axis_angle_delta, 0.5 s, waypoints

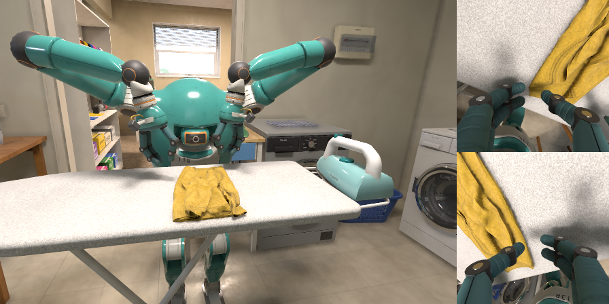R 399 -115 945, 3 26 -96, -49 -84 -25, 24, tips 0 -21 145, 12 19 146, -12 20 146. L 356 74 949, 2 -17 -99, 50 -85 15, 23, tips 0 21 145, 12 -19 146, -12 -19 146. Camera 1114 -94 1165, -94 22 -28, 22 98 2

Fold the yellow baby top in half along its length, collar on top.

right position: -3.5 0.7 -0.8; rotation: -0.23 0.19 -0.95 7.6; gripper: 2.4; thumb: 0.0 0.0 0.0; index: 0.0 0.0 0.0; middle: 0.0 0.0 0.0
left position: -2.2 -2.0 -3.0; rotation: 0.35 0.04 0.94 10.6; gripper: 2.3; thumb: 0.0 0.0 0.0; index: 0.0 0.0 0.0; middle: 0.0 0.0 0.0
